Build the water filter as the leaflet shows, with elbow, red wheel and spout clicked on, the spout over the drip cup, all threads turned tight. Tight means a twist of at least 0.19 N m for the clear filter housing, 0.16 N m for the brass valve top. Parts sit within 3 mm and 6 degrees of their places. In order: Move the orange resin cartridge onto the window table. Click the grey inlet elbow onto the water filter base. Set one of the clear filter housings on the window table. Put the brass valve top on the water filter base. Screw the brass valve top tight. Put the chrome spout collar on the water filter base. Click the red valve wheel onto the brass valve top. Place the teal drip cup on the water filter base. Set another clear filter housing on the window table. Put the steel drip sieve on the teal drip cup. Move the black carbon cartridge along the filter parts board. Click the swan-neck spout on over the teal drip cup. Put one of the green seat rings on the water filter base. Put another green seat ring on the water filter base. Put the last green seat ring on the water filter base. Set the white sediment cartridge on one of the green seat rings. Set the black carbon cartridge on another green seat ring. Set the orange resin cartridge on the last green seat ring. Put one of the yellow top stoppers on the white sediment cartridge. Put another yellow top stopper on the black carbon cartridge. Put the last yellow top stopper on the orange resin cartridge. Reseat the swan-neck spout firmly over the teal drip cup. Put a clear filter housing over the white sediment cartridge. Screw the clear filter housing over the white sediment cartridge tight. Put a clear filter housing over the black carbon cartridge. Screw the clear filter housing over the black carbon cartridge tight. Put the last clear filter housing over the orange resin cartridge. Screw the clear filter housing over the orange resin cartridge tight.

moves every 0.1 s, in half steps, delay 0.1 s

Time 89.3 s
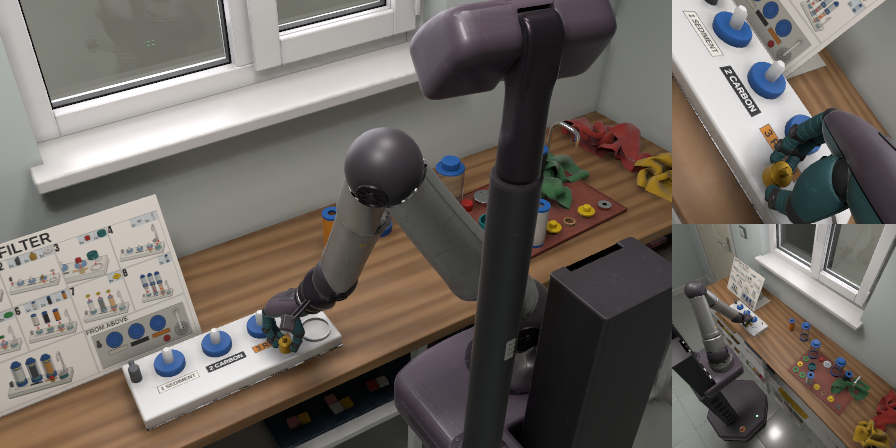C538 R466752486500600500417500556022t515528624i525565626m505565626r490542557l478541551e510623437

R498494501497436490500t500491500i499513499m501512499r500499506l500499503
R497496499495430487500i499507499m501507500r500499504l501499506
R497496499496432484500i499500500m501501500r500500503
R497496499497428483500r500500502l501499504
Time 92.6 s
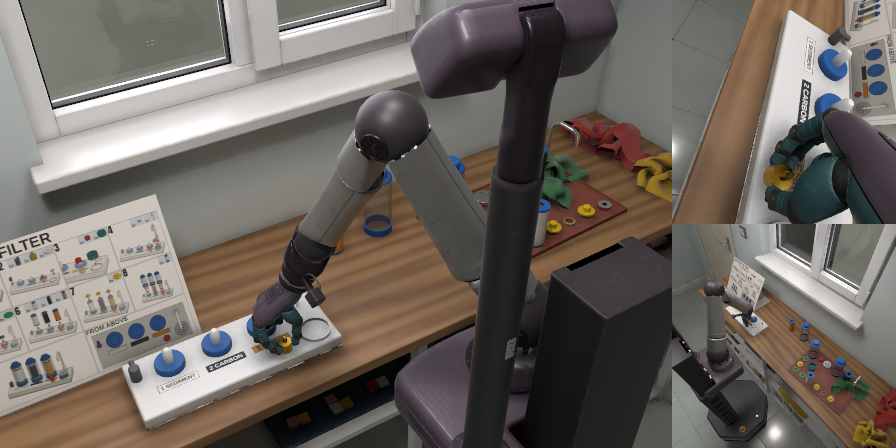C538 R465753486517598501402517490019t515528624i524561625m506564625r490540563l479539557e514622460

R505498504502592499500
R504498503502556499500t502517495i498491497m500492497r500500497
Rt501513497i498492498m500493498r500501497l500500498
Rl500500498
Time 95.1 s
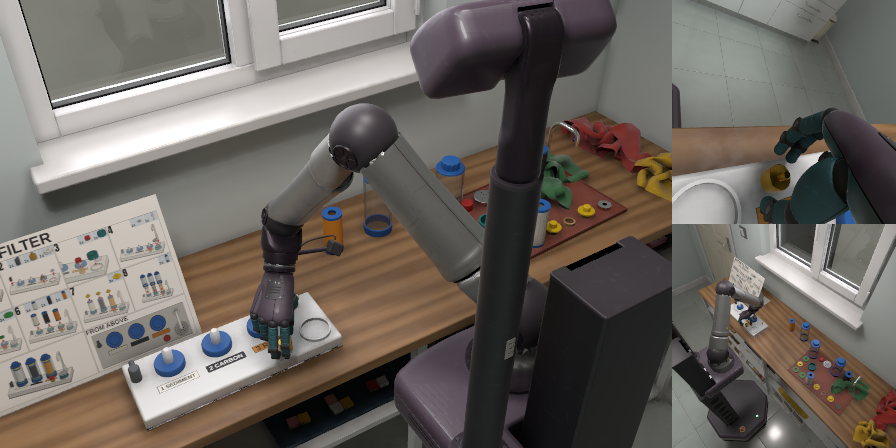C538 R466751486499600500490500401043t515517624i524576625m506576626r490541566l479540559e505633471

hold
hold
hold
hold
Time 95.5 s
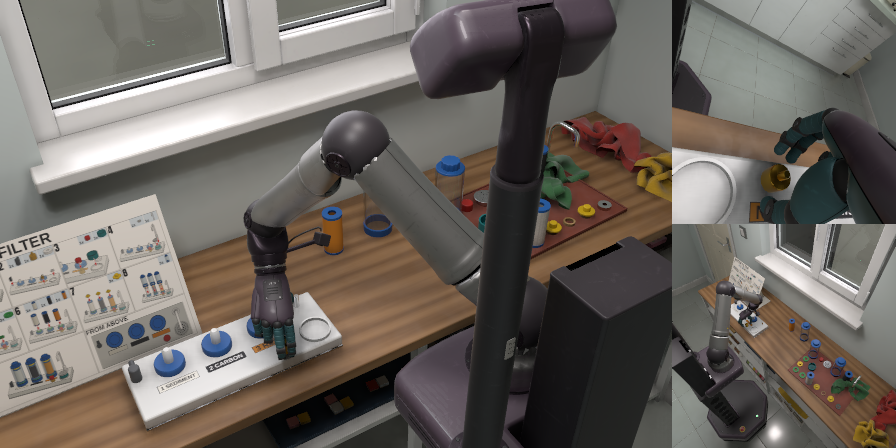C538 R466751486500600500509500400043t515517624i524576625m506576626r490541566l479540559e502636471

hold
R504500500t500504500i500496500m500496500
R504502500t500505500i500495500m500494500
Rt500505500i500495500
R502502499t500504500i500495500m500494500
R502502499t500504500i500495500m500494500
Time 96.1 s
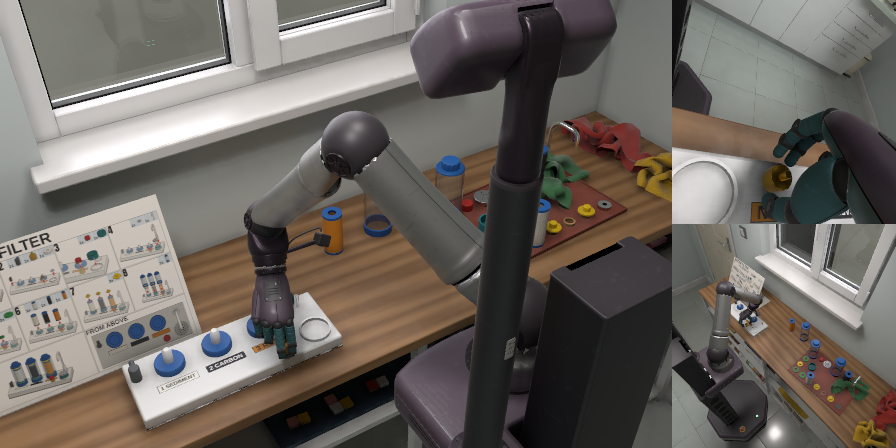C538 R466752486500600500509500400034t515521624i524571625m506571626r490541566l479540559e502636471

R502502499t500504500i500495500m500494500
R502502499t500504500i500495500m500494500
R502502499500504500500t500505500i500495500m500497500
R502502499500526500500t499505500i500495500m500500499
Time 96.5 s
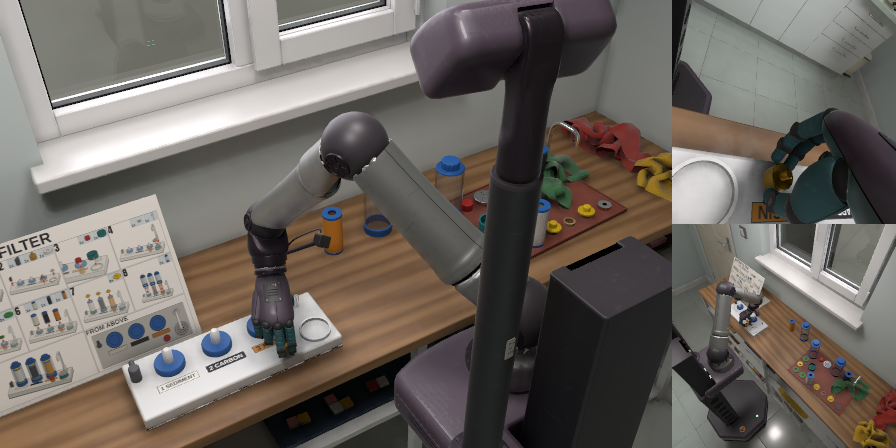C538 R466752486500600500509500400023t516526625i524565625m506564626r490541566l479540559e501636471

R502500499500552500500t499500500i500495500
R502500499500582500500t500504499i499498500m500496499e530472500
R502500499501604502500t502512497i499496498m500493498r500500498l500500499
R502498499501618502500t502514496i499496498m500493498r500500497l500500497e542458486
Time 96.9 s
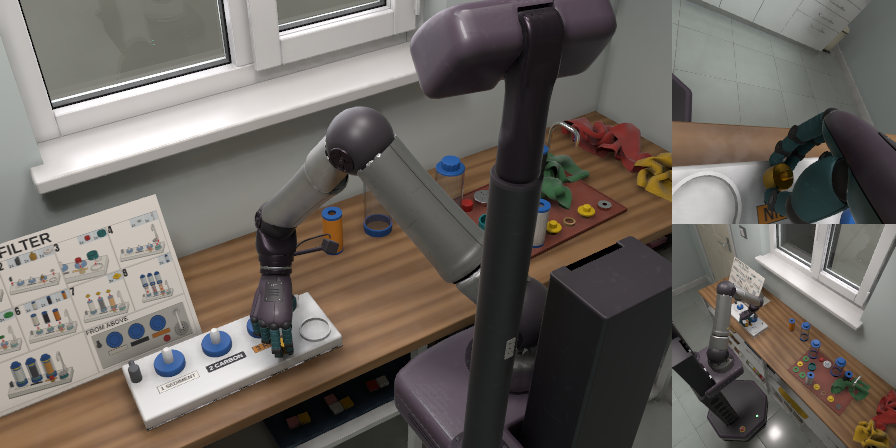C538 R466753486501600500476500403020t514527625i524562626m506564625r490541566l479540559e506632471

R503498501501624502500t502515496i499495498m500493497
R503498501501624502500t502516495i499494498m499492497r500500497
R501496502501624502500t502517495i498493498m499491497r500500497l501501498e542458469
R501496502501618502500t502519494i498492497m499490496l501501498
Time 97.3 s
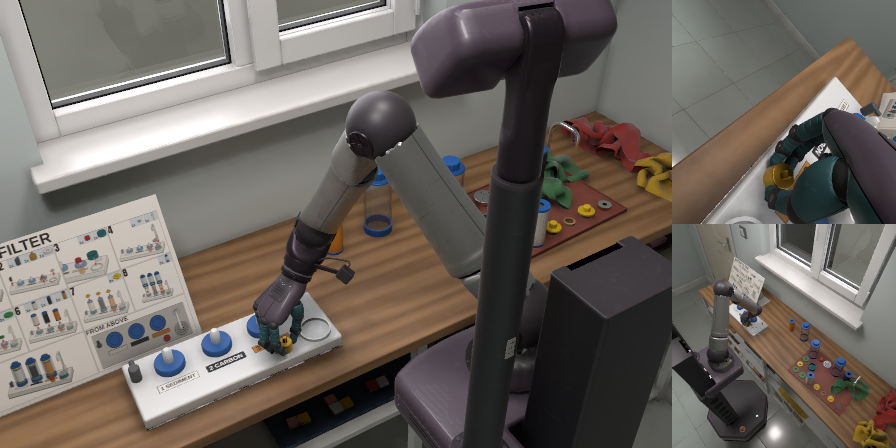C538 R465753486500600500423500436018t515529624i524561625m506563625r490541563l479540556e512627469

R503496501500614500500t502520494i498491497r500500497l501501498e522472449
R503496501500608500500l500500498e502480426
R503496501500604500500r500501497l500500498
R504498500500598500500t501519494i499492497l500500498
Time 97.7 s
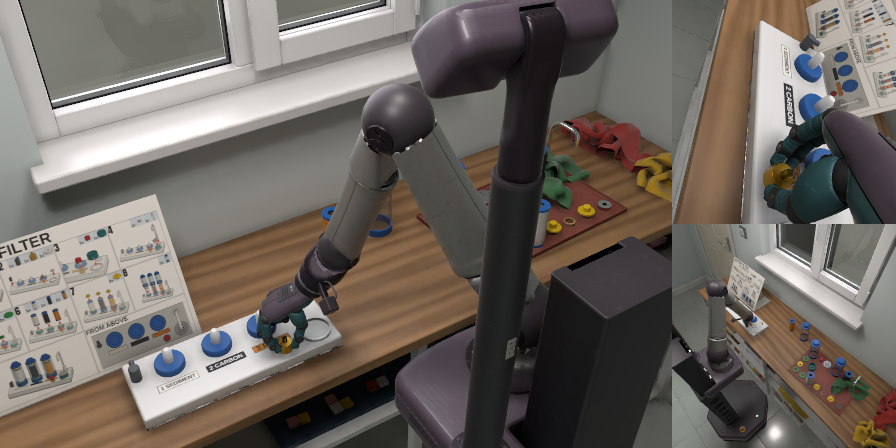C538 R465753486500600499400500507018t516529624i523561625m506562625r491541559l479541554e515621457

R505498502500586500500r499501498e468508381
R504496500502568499500m500490496r499501498l500501498
R504496500503542501500t501519494
R503496501i498491497r500501499
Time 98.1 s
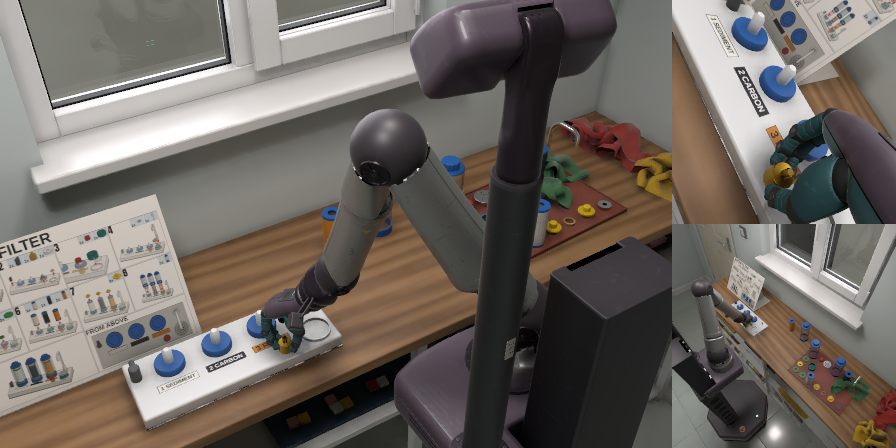C538 R465753486500600499413501549017t516530624i524562625m506563625r490542557l479541552e511622443

Rt501518494m500488495r500501500
hold
hold
Rt500512497i499494498m499492497e500500496
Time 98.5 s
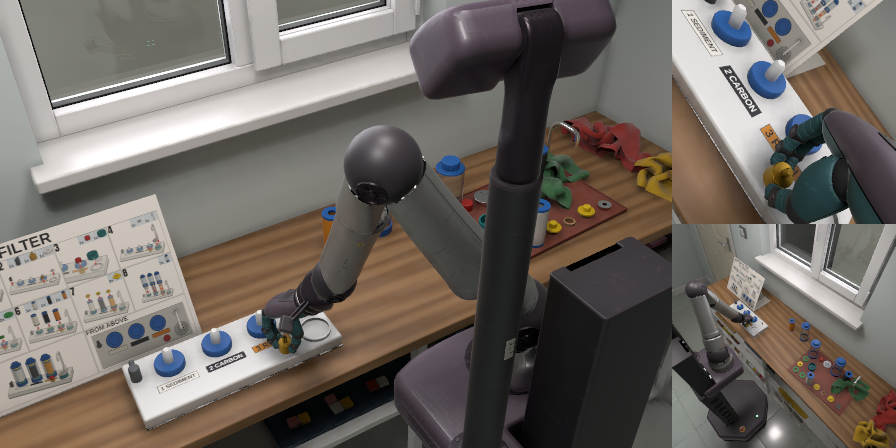C538 R465753486500600500418500557018t516530624i524562625m507563626r490543556l478542551e510623438

R503494501t500503499i500499499m500498499e500500491
Rt500498500i500502500m500501500e500500491
R503492501500494500500t500497500i500503500m500503500
R503492501500470500500t500494500i500506500m500507500r500499501l500500501e512490537
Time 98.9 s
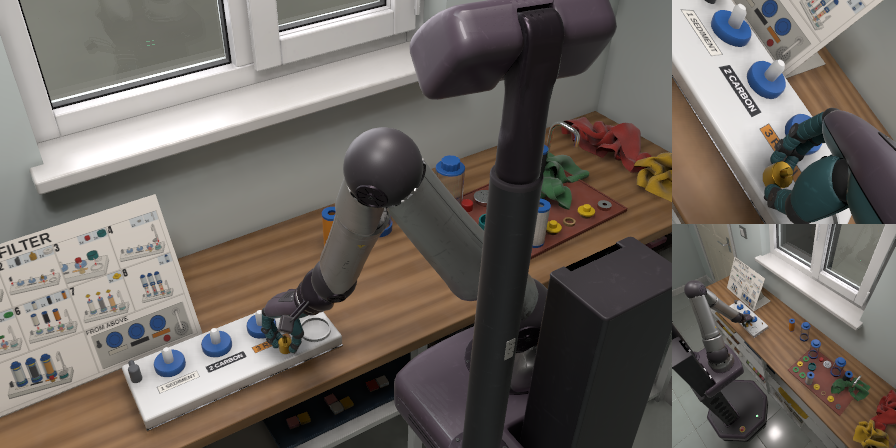C538 R465753486500600500418500557020t516529624i524564625m507565626r490543556l478542551e510623437

R500492500500440500500t499488500i500513500m500513499r500498503l500499503e519486574
R500494500500412500500t499491500i499512500m500510499r500498507l501497504e521490598
R500496500498396501500i500506500m500505499l501498505
R503498498498382501500t500499500r500500503l500499502
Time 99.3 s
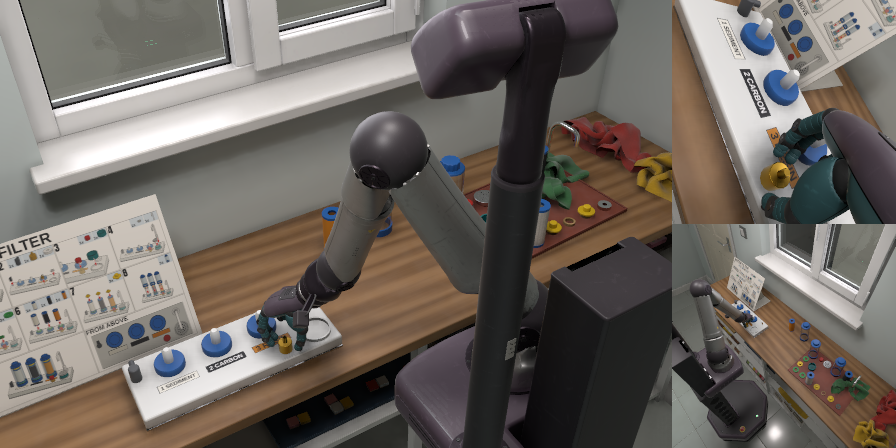C538 R465752486500600501405500532042t515519624i524575625m507576625r490541559l478540553e512621446

R505500497497370499500r500500502l500500502
R507500496497362499500i500499500r500500502l500500502
R509500500499358498500l501499502
R509500500499356498500r500500502l500500502e448552543
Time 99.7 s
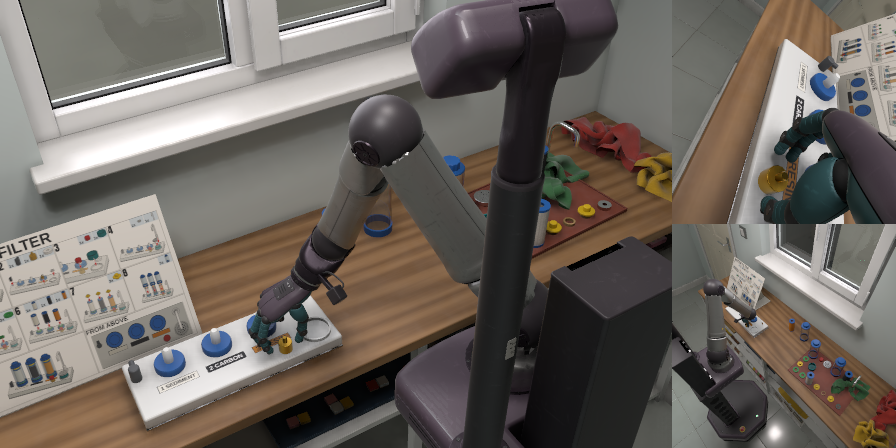C538 R465751486499600501408500460044t515518624i524576625m507577625r490540564l478539557e511624460

R509500500499354498500l500500502e443556529
R509500500498368497500e446554519
R507500501498390497500r500500501e457546510
R505500502498424497500
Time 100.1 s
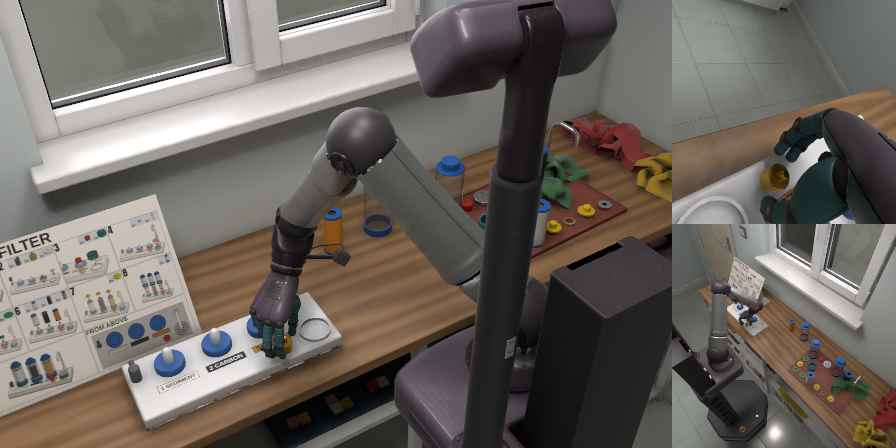C538 R465751486499600501468501405043t515518624i524576625m507577625r490540566l478539559e503633466

R503500501499458498500
hold
R502498499
hold
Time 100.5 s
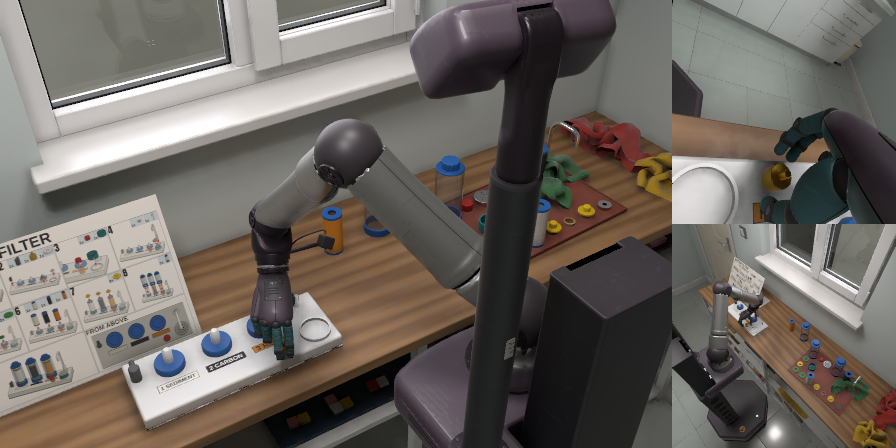C538 R466752486500600500502500400043t515518624i524576625m507577625r490540566l478539560e499637466

hold
Rt500505500i500495500m500496500
R503500498
R503502498t500505500i500495500m500496500
Rt500504500i500495500m500496500
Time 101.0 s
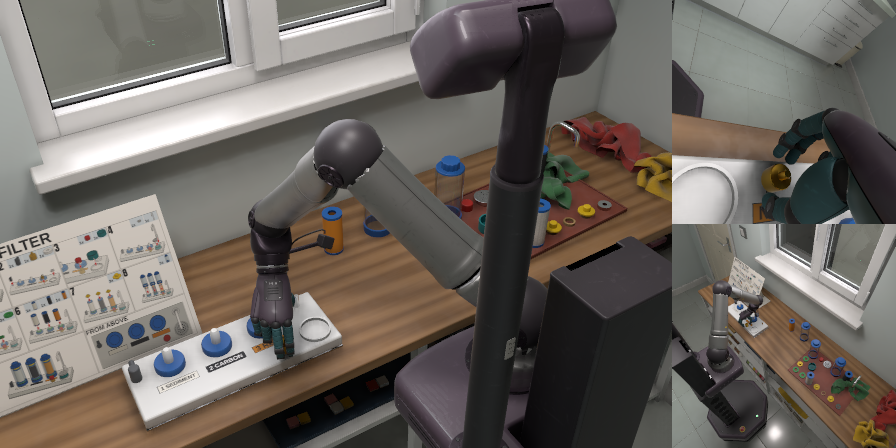C538 R466752486500600500502500400035t515522624i524571625m507573625r490540566l478539560e499637466

R502502499t500504500i500495500m500496500
R503502501t500504500i500495500m500496500
R503502501t500504500i500495500m500496500
R503502501500504500500t500504500i500495500m500496500
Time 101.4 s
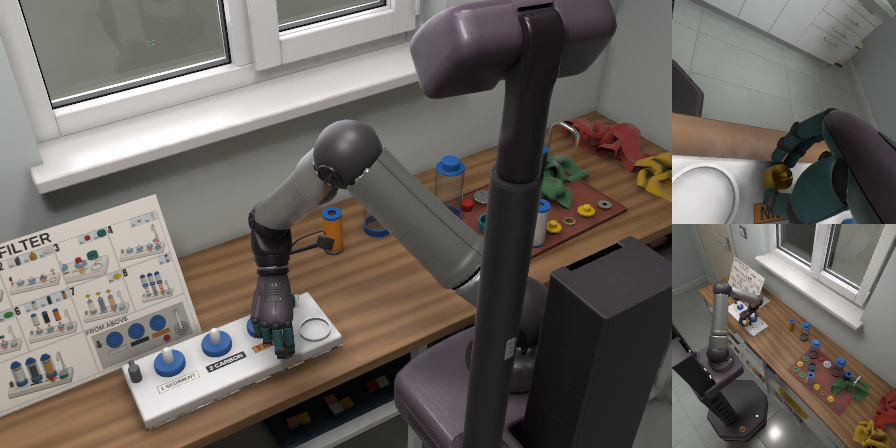C538 R466752486500600500502500400026t515526624i524566625m507568625r490540566l478539560e499637467

R502502499500526500500t500504500i500495500m500496500
R502500499500552500500t500502500i500495500m500496500e514484501
R501498497501584502500i500499500m499500500
R502498499501606502500t501509498i499497499m499497499r500500499l501500499e535462489
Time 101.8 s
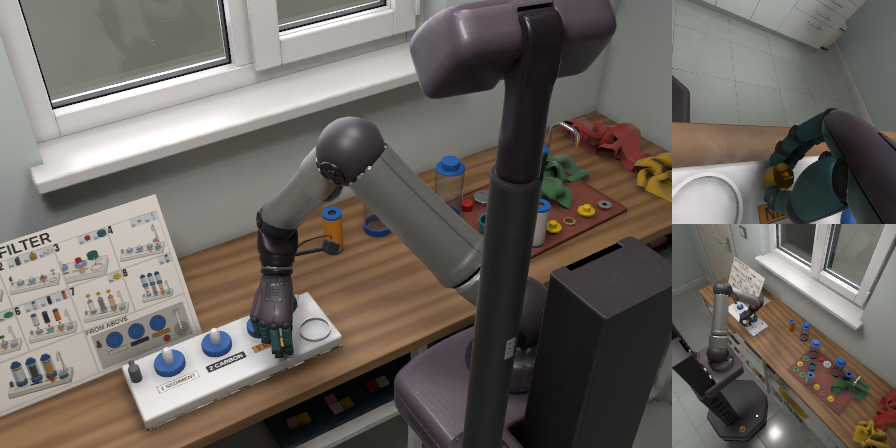C538 R466753486501600500483500401020t515528625i524561626m507565625r490540566l478539560e500636467

R502498499501618502500t502517495i498494497m499494497r500500497l501500497
R502498499500622500500t502521493i498491497m500492497e542458477
R500498500500624500500i498491497m500492497r500500497
R500498500501624502500t502520494i498490497m500491497r500500497l501501497e540460461
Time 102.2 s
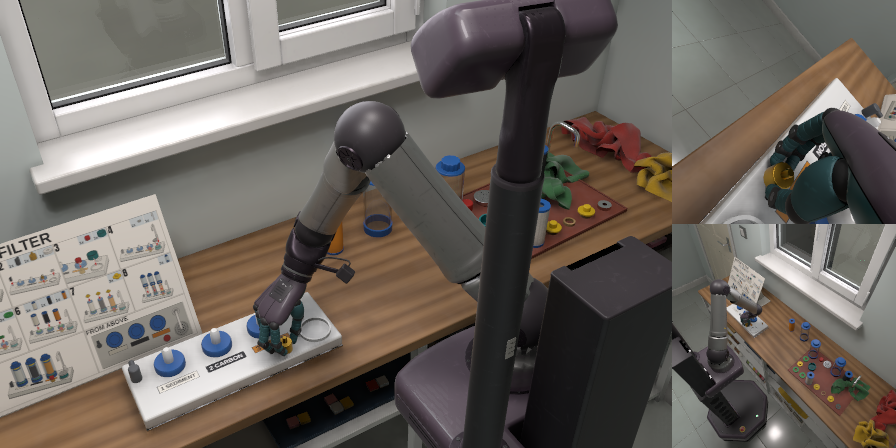C538 R465753486501600500418500442018t515530624i524561625m506564624r490540563l479539557e508627464

R500496500501620502500
R501496502501616502500r500500497
R503498501500612500500m500493497r500500497l500500498e509480431
R503498501502608499500
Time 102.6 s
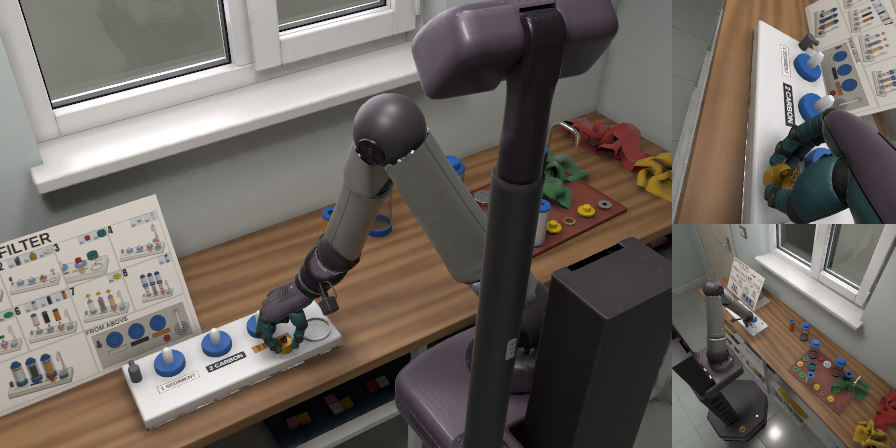C538 R465753486500600499400500509018t516529624i524561625m506564625r490540560l479540554e513622456

R503498501502598499500t501520493r500501497l500500498
R504498500502584499500t501518494i498491497l500501498e473516378
R503496501501562502500t500514496i499493498m500495498
R503496501501536502500r499501499
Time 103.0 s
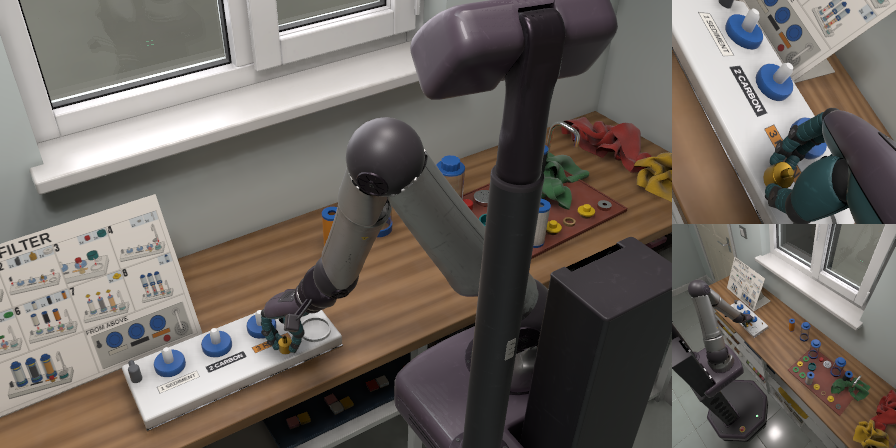C538 R465753486500600499416501554018t515530624i524561625m506565625r490541557l479540552e511622442

Rt501515495i498491497m500493497l500501499
Rt501513496i498492497m500493498r499501499
R504498503502502499500t501515495i498491497r500501499
Rt502517495i498490497m499492497r500502499
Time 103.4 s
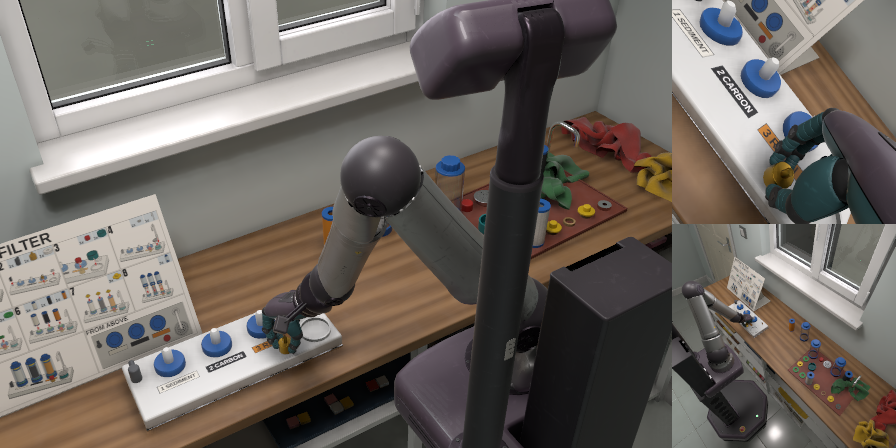C538 R465753486499600500422500563018t515530624i524561625m507565625r490542556l478542551e509624433

Rt502520494m499491497
R503496501r500501500
Rt501519494i497489496
Rt501515495i498491497m500493497
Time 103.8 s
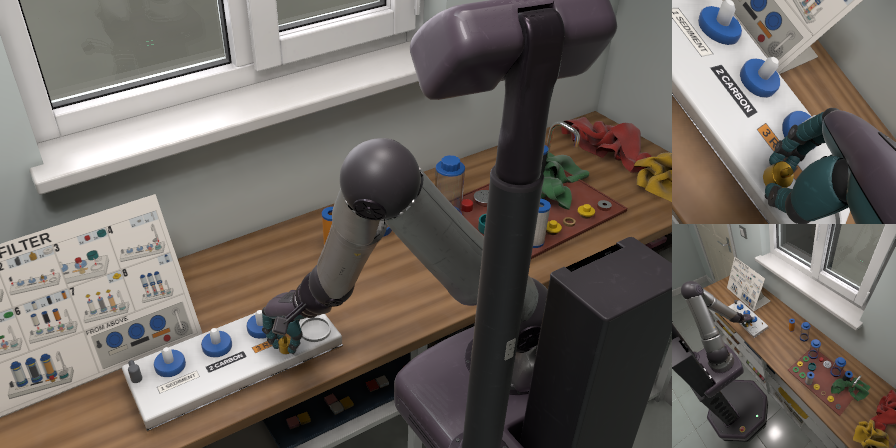C538 R465753486500600500423500563017t516531624i524562626m506564625r490543556l478542551e509625433

Rt500506499i499496499m500497499e499500498
R504496503t500499500i500501500m500501500e500502496
R504494503t500497500i500503500m500503500e500500496
R503494501500496500500t500496500i500505500m500505500e504498503
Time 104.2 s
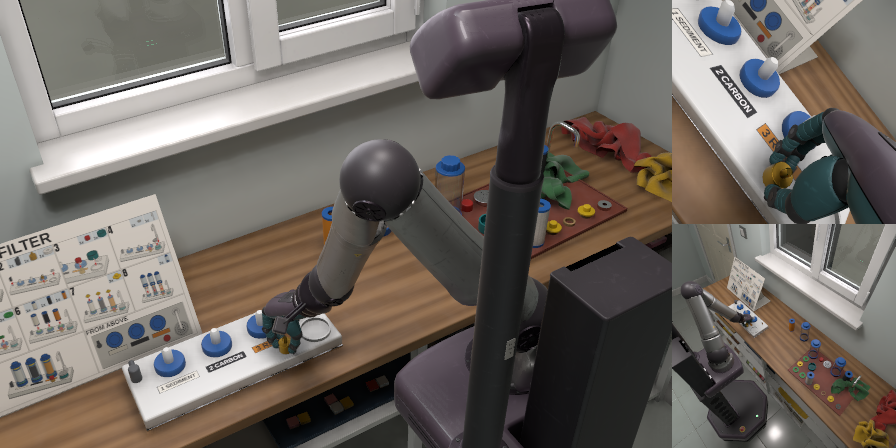C538 R465753486500600500423500563021t516529625i525563626m506566625r490543556l478542551e509625432

R503492501500472500500t499488499i500514499m500512500r500500503l500499501e513488539
R500494500500442500500i500515499m500508500r500498506l500498505
R500494500500412500500t500493500i499509500r500496505l500499504
R499496498498394501500t500498500i499501500r500498505l501499506
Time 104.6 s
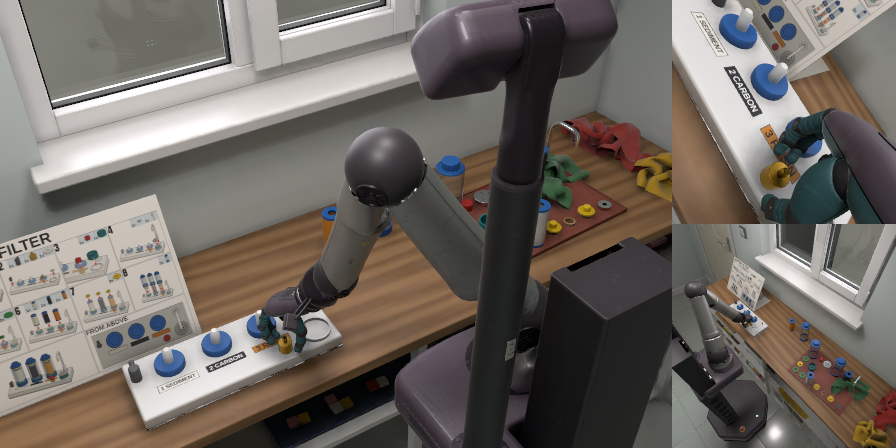C538 R465752486500600501412500547043t515518624i525577625m506575625r490542560l478540553e510623437

R501496497498380501500r500500503
R505498497497368499500r500501503l501499504e483522585
R508500498497360499500r500500502l500500502
R510502497499354498500e452548554
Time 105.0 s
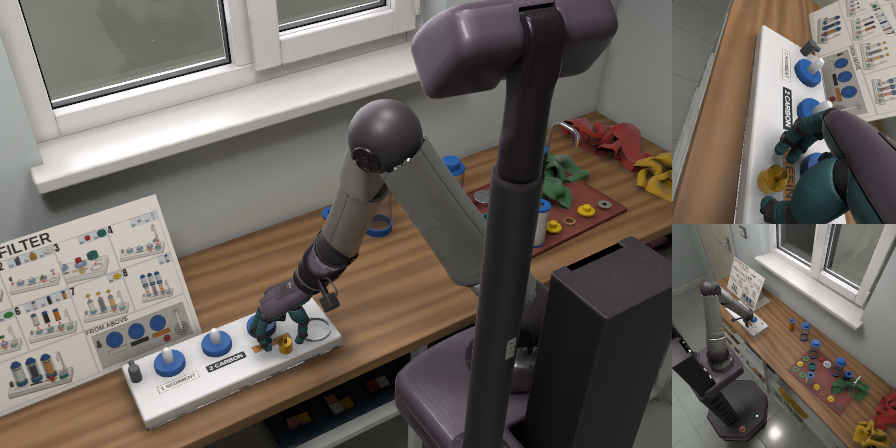C538 R464751486500600501406500467043t515517624i524576625m506575625r490541565l479539559e510625457

R511500499499354498500r500499501l500500501e449554544
R509500500498354497500e447556532
R507500501498368497500e452552525
R507500501496390497500
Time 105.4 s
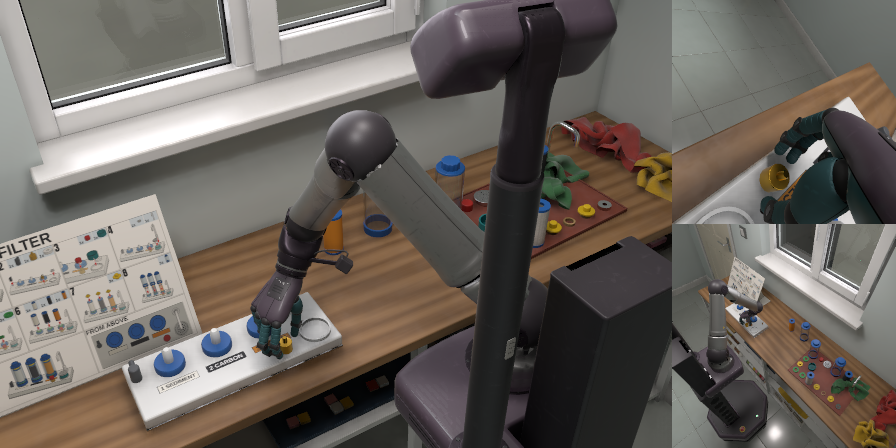C538 R465752486500600501462501408043t515517624i524576625m506575625r490540566l479539560e501633463

R504498500497424499500
R504498500499458498500
hold
hold
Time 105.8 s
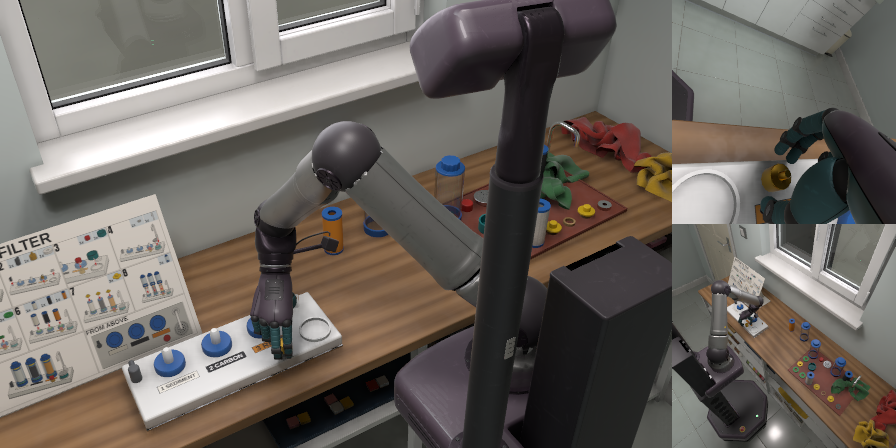C538 R466752486501600500495500400043t515517624i524576625m506575625r490540566l479539560e498637465

hold
Rt500505500i500495500m501495500
R502500499
R502502499i500495500m500495500
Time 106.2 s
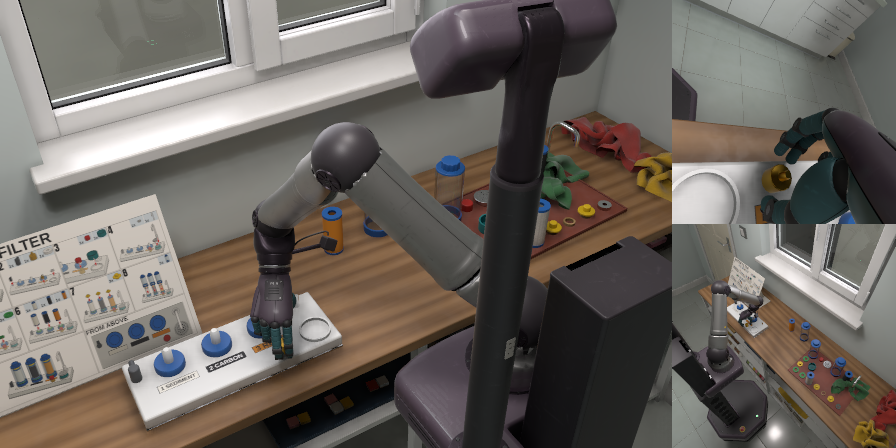C538 R466752486501600500495500400039t515519624i524574625m506573625r490540566l479539560e498637465

Rt500504500i500495500m500495500
R503502501i500495500m500495500
R503502501t500503500i500495500m500495500
R502502499t500503500i500495500m500495500
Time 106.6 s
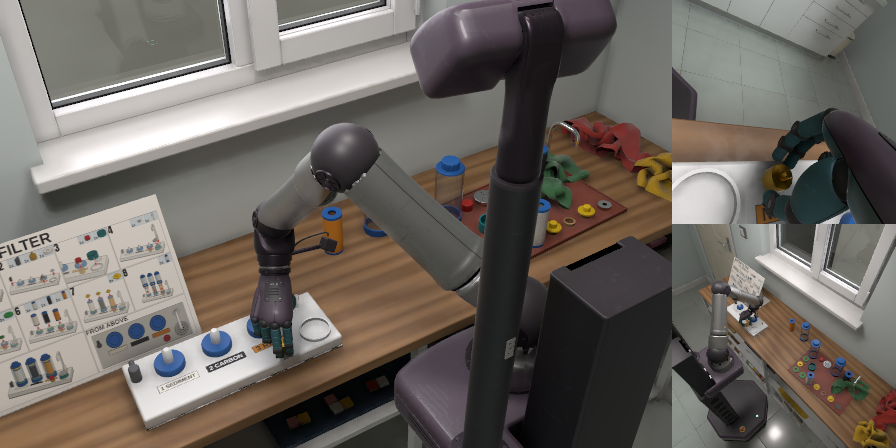C538 R466752486501600500495500400028t515524624i524568625m506567625r490540566l479539560e498637465

R502502499499504503500t500504500i500495500m500498500
R502502499501528502500i500495500m500501500e505494497
R503500501500560500500t500504500i500495500m500501500
R502500499500596500500t500503499i500498499m500497499e528468489
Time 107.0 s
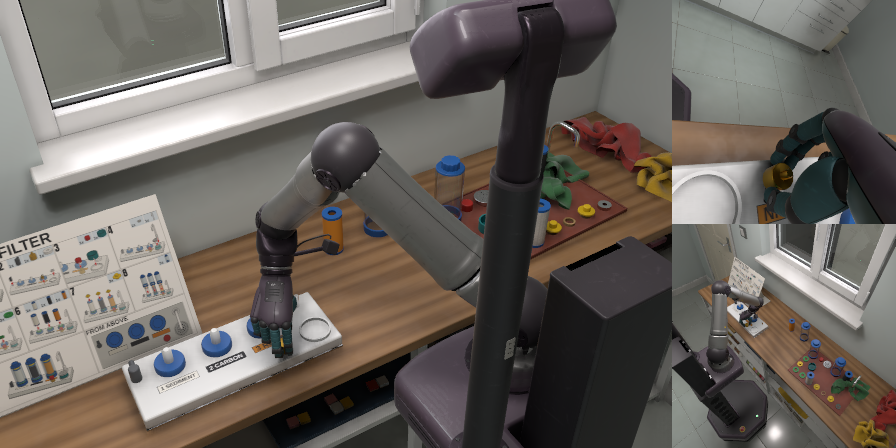C538 R466753486500600500486500401022t515527624i524563626m506566626r490540566l479539560e498637465

R502498499500622500500t501509498i499496498m500493498r500501498l500500498
R502498499501636502500t501508498m500494498r500500497l501500497e544450473
R502498499501642502500t501510498i499496499
R500496500501640502500t502511497i499495499m499495498r500500497l501501497e545452454
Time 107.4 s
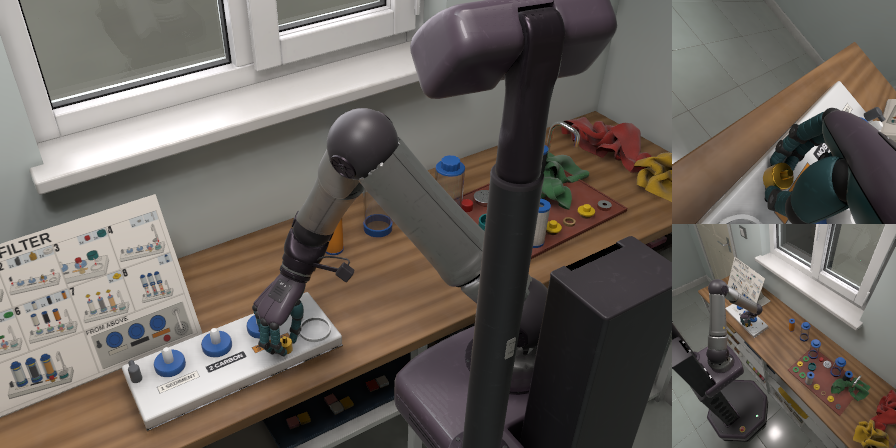C538 R465753486500600500425500434019t515528624i524561625m507563625r490540564l479539558e504630463

R501496502501638502500t502515496i499494498m499494498r500500497
R503496501500630500500t502517495i499493498m499493497l500500498
R503498501500622500500t501519494i498493497m500493497r500500497l500500498e509482415
R504498500500610500500l500500498
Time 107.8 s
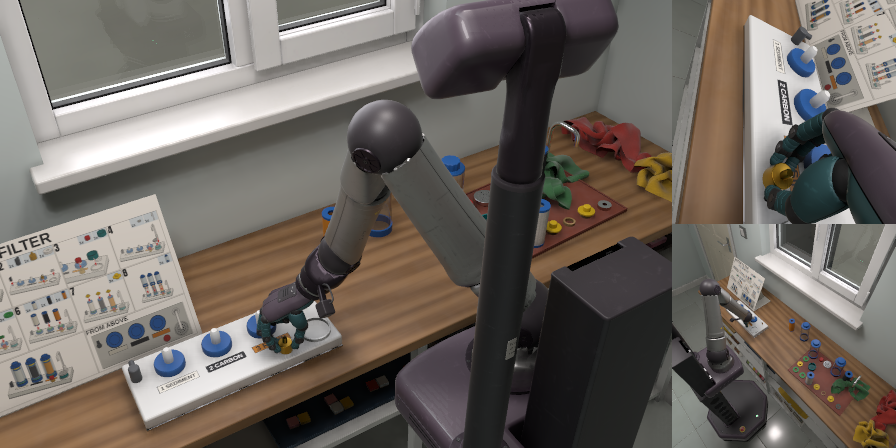C538 R465753486500600499400500508018t516528624i524561625m506562625r490540561l479540555e511623455

R504498500502596499500t501519494i498491497m500491497r500501497l500501498e479512377
R504496500502572499500t501517495i499491498m500491497l500501498e478520386
R503496501503542501500t502518494i499490497
Rm499489496r499501499
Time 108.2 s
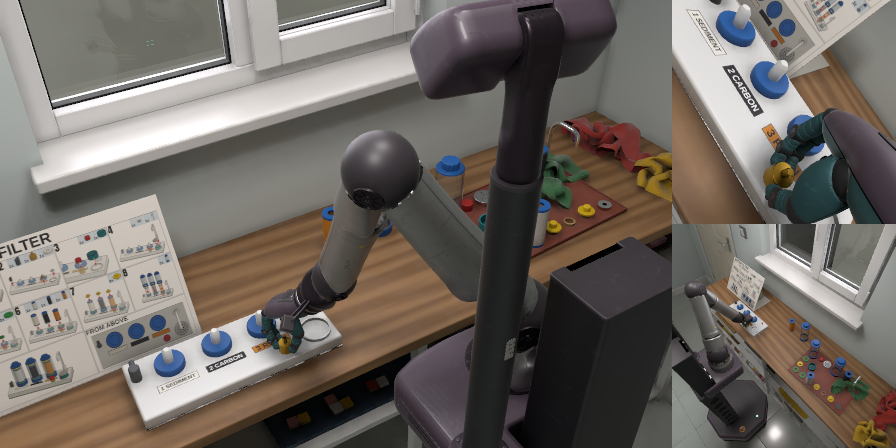C538 R465753486500600499420500560018t515530624i524562625m507564625r490541557l479541552e508625433

Rl500501499
R503496501500500500500r500501499
hold
hold
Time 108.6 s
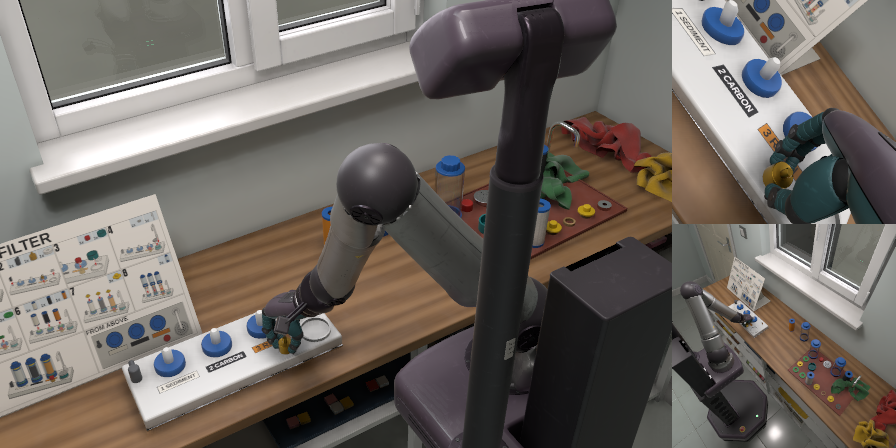C538 R465753486500600500421500562017t516530624i524562625m506563625r490542556l478542551e508625432

Rt500514496i498491497m500492497r500501499
R503494501t500506499i499497499m500497499r499500500
Rt500499500i500501500m500501500r500499500e502500495
R503492501500494500500t500497500i500503500m500503500r500499500
R503492501500470500500t500495500i500504500m500504500
R500492500500438500500t499488500i500513499m500512499r500499504l500499501
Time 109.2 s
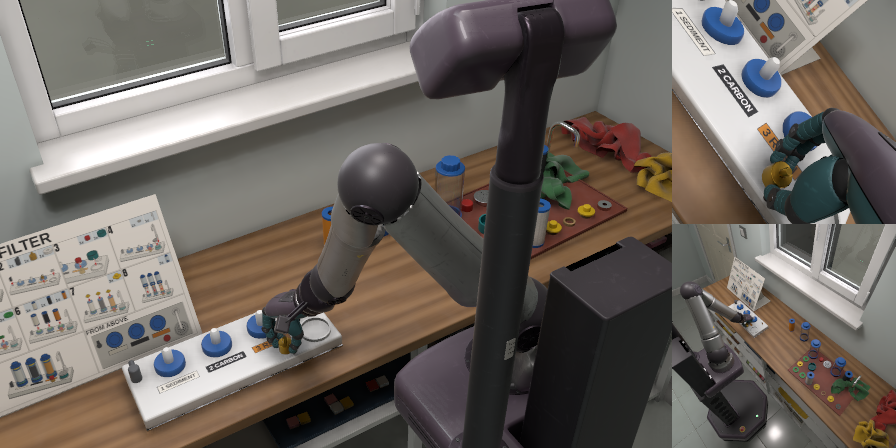C538 R465753486500600500421500561022t516528624i524564626m506565626r490541556l478542551e508625431

R500494500500404500500t499491500i499514499l501498505e507490595
R500496500500382500500i499509500m500507500r500499507l500499504
R503498496498366501500i500502500l500499503
R505500497497358499500i500498500r500500504l501498503
